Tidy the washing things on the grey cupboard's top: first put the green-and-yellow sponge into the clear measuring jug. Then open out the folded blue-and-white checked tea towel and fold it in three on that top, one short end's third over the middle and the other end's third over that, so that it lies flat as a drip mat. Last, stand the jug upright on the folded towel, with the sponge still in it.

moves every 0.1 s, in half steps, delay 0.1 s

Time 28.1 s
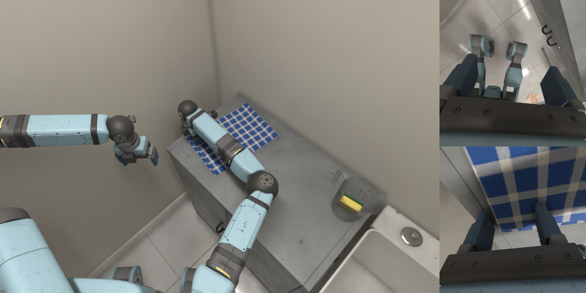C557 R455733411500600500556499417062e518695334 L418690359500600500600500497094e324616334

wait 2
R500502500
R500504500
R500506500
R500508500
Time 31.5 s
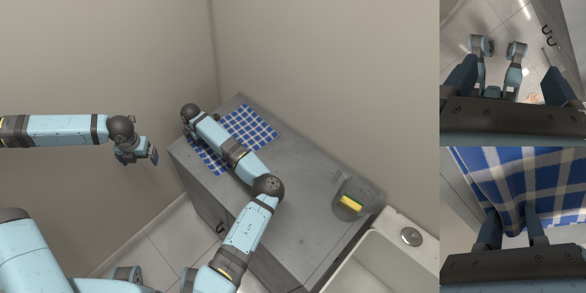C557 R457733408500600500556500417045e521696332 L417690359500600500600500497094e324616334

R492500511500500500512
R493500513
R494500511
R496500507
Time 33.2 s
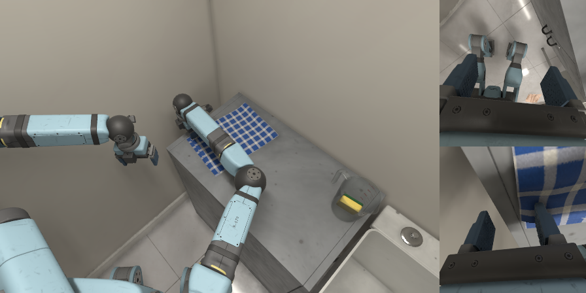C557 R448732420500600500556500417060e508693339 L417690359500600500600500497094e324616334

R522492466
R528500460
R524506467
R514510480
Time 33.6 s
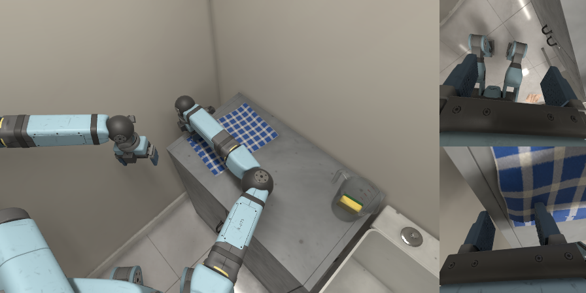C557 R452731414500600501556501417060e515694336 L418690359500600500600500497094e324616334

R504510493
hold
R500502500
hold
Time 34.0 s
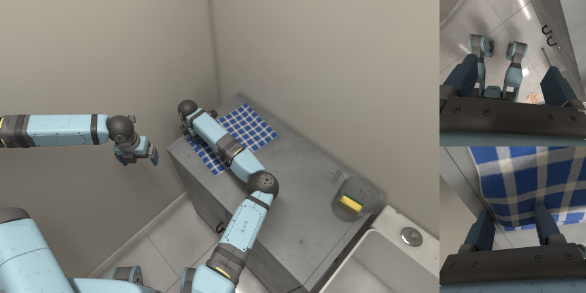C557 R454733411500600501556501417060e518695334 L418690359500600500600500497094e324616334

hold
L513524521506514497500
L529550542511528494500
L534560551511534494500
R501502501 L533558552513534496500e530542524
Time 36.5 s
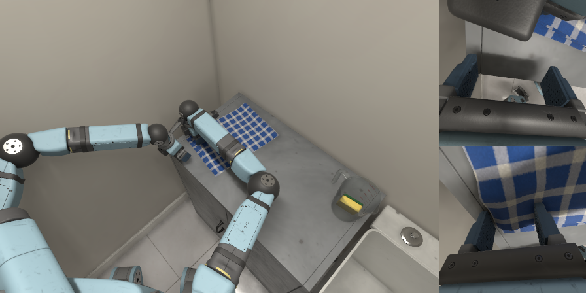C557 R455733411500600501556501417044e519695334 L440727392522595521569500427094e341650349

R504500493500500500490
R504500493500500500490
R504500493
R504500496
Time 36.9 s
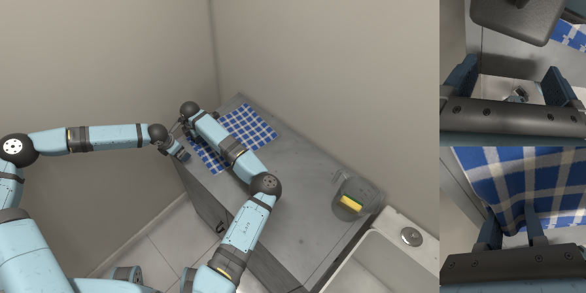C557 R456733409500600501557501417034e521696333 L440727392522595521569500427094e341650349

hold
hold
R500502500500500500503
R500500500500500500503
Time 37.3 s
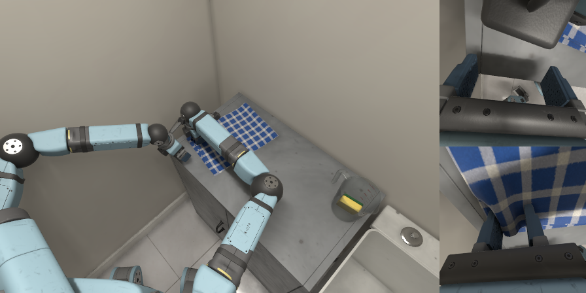C557 R457733409500600501556501417035e521696333 L440727392522595521569500427094e341650349

R500500500
R500500500500500500497
hold
R500504500499500499500
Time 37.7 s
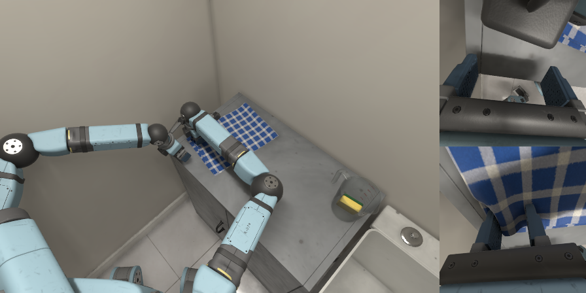C557 R457733409500600501556501417034e521696333 L440727392522595521569500427094e341650349

R500508500496500496500
R499508501
R499508501499500499510
R503508497
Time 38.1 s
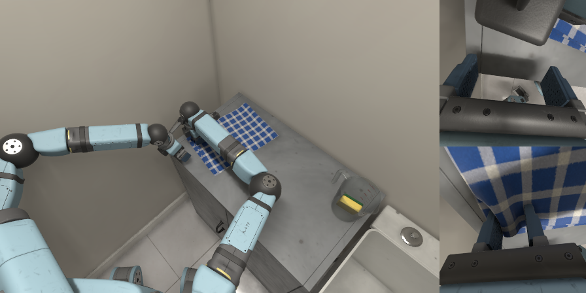C557 R457734409502600498556498417034e520696333 L440727392522595521569500427094e341650349

R504508496500500500518
R506506494
R506506491500500500508
R507506490
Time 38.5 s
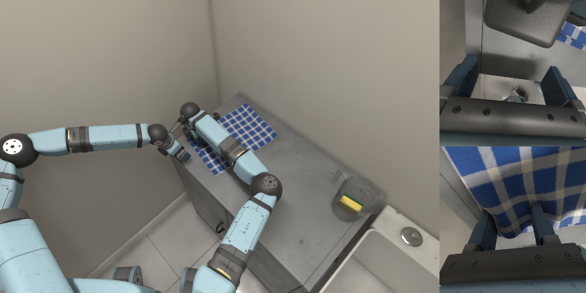C557 R457734408502600498556498417059e521696333 L440727392522595521569500427094e341650349

R507506493
R504508496
hold
hold
R503506497504500504496
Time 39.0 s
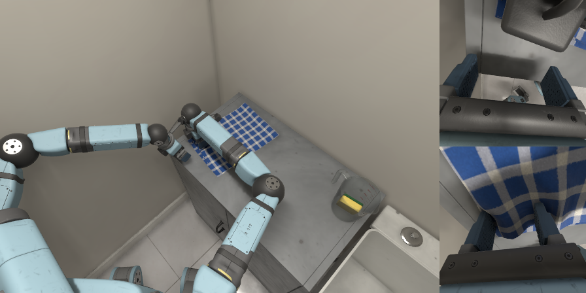C557 R458734407502600498556498417059e522696332 L440727392522595521569500427094e341650349

R504504496510500507490
R506504494509500506500
R504504493504500504496
R501506496503500503497
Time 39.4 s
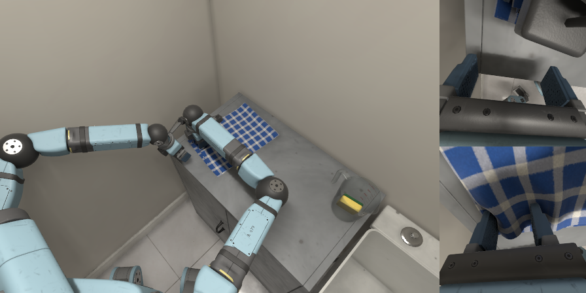C557 R459733406498600503556503417049e525697330 L440727392522595521569500427094e341650349

R503506497504500501500
R501504499507500504500
R501502499511500508497
R501502499513500510500
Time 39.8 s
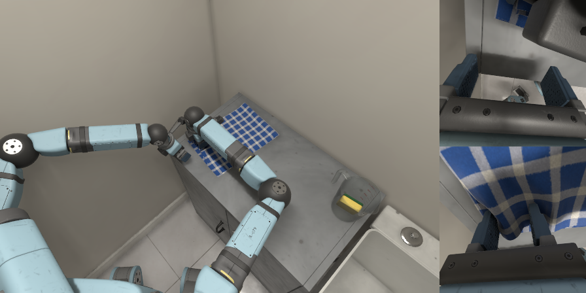C557 R459733405495600507556508418043e529698328 L440727392522595521569500427094e341650349

R501502499514500508500
R501502499514500508500
R501502499511500508500
R501504499509498506500
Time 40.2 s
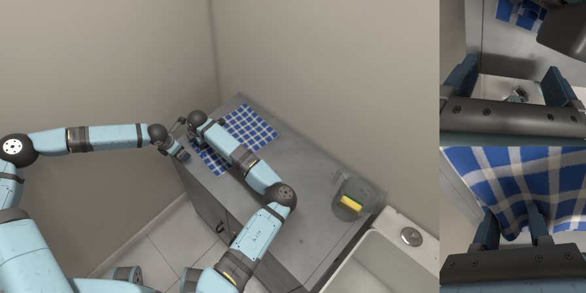C557 R459732405489598516555520419042e533699324 L440727392522595521569500427094e341650349

R500506500503498503503
R500506500500500500503
R500506500500500500503
R500506500500500500497
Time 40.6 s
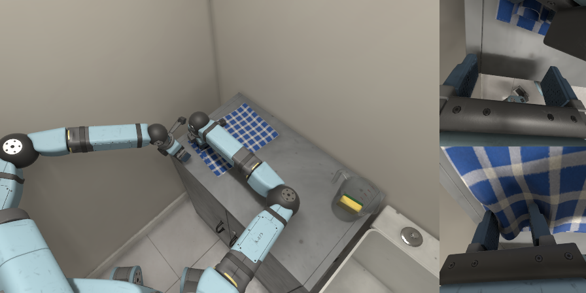C557 R460732405487597518555522419045e533699324 L440727392522595521569500427094e341650349

hold
hold
hold
hold
R500504500509500506500
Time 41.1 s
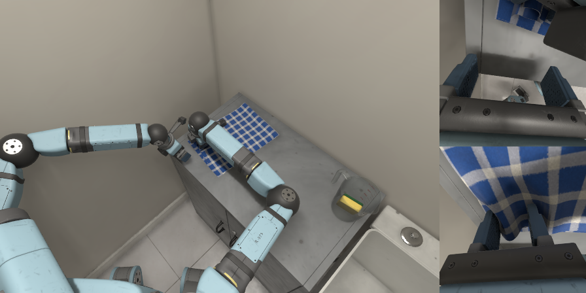C557 R460732405487598518555522419041e533699324 L440727392522595521569500427094e341650349

R501502499517500511500
R503502497520500514500
R501502499520500514490
R501504496516500510490
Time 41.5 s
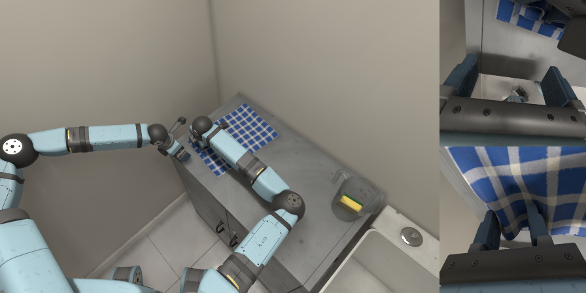C557 R460731405479593531552537423041e538702319 L440727392522595521569500427094e341650349

R504508493511500506490
R504510493506500503490
R506508494501500501490
R506510494496498499490
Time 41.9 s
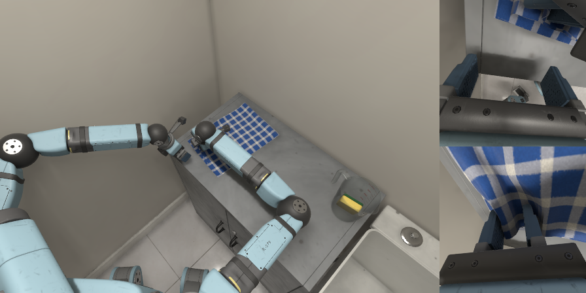C557 R461731403476590535551543425030e541703316 L440727392522595521569500427094e341650349

R504512493493498496490
R503508494491500494490
R503508494489500492490
R504504496490500493495
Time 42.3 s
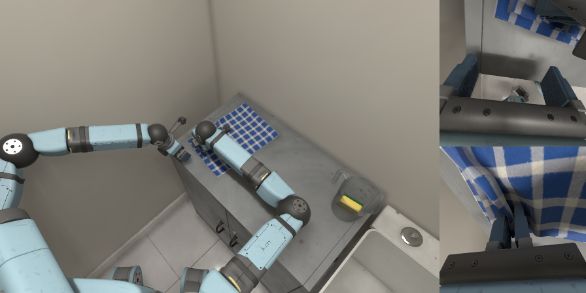C557 R462732402480594529553535423009e540702317 L440727392522595521569500427094e341650349

R506504494493500493495
R504502496
hold
hold
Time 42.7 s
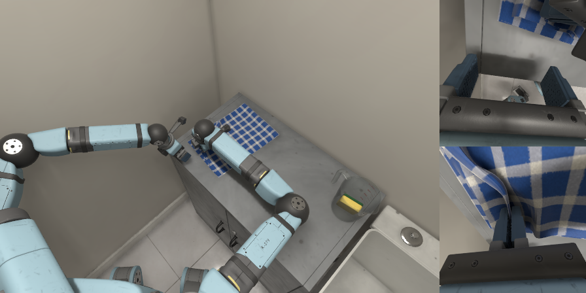C557 R462733401482595526554531422003e540701318 L440727392522595521569500427094e341650349

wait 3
R511478497501500499500
R524456496504502496500
R532446493507502496500
R535448487507502496500
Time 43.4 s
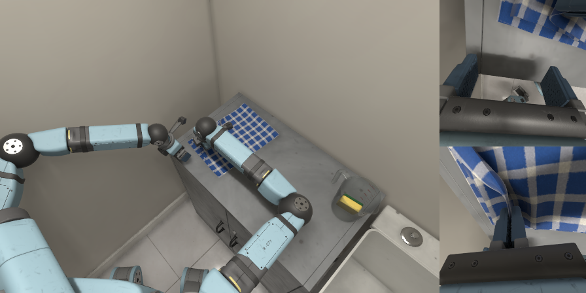C557 R467725400485594529554533422003e543698316 L440727392522595521569500427094e341650349

R548454480508502497500
R558462473511500497500
R568468466513500496500
R573472460513502496500
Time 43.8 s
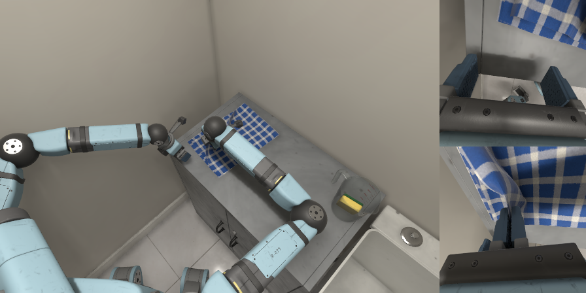C557 R479716394488592537554537425003e552694306 L440727392522595521569500427094e341650349

R576474457513502496500e556478423
R577476456513502496500e552472422
R577474456513502496500
R572476461513502496500
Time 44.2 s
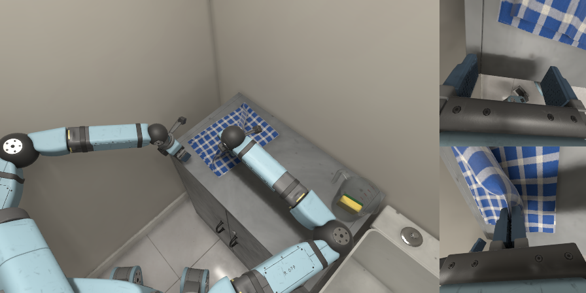C557 R496710384491588546554543428003e564689288 L440727392522595521569500427094e341650349

R544486476
R514494491501500499500
hold
hold
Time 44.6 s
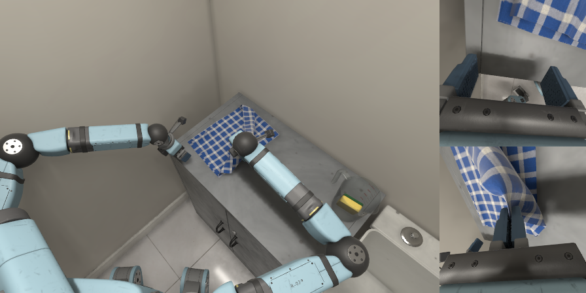C557 R502708381493587549554545429003e567687282 L440727392522595521569500427094e341650349

hold
hold
hold
hold
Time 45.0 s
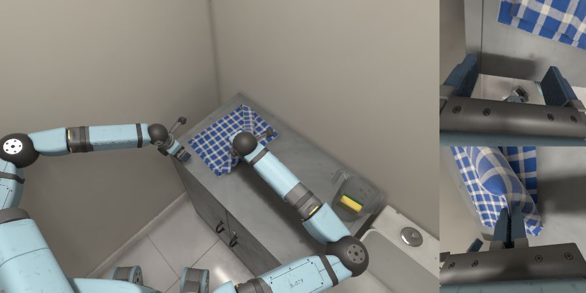C557 R502708381493587549554545429003e567687282 L440727392522595521569500427094e341650349

hold
hold
hold
hold
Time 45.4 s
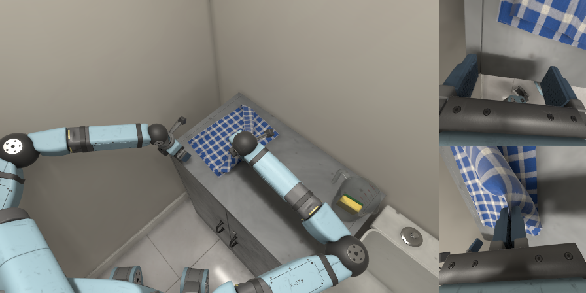C557 R502708381493587549554545429003e567687282 L440727392522595521569500427094e341650349

hold
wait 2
L520496520500506500483
L541494538501512501466
R501502501 L550494543503514503500
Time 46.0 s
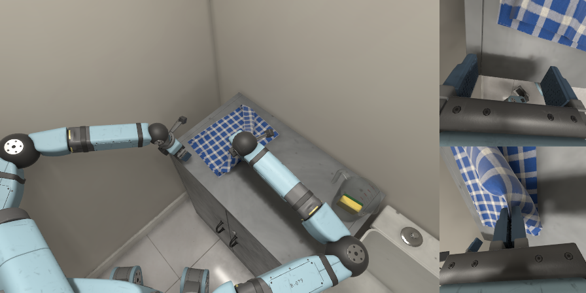C557 R502708381493587549555545429003e567687282 L443727395523595521566500425084e346654349

L550494544504514501470
L546494542503514500500e559530491
L541498538501512501500
R500500500 L531508528
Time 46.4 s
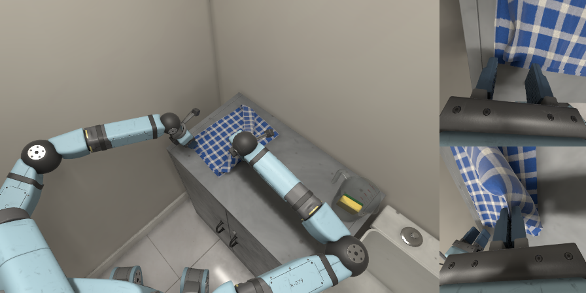C557 R502708381493587549554545429003e567687282 L453726404524595520558502419043e359661347

L520520517503502500500
L510526510
L507528504500500500489
L506516500500500500500
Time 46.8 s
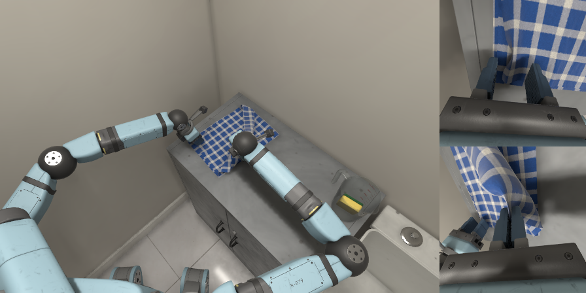C557 R502708381493587549554545429003e567687282 L457730407524595520556503417043e364667346

L507506496500500500480
L507500490
L507500490500500500490
L507500490
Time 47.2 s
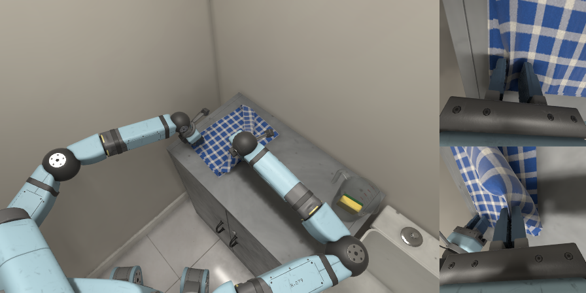C557 R502708381493587549554545429003e567687282 L459731406523595520556503417013e365667345

L507500490500500500488
L506500491
L506500491
hold
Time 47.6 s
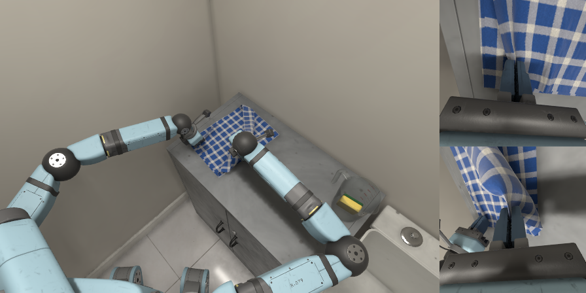C557 R502708381493587549554545429003e567687282 L460731404523595520556503417002e365667345

hold
hold
hold
hold
R521474473509504503500 L503460500496494487500e479480504
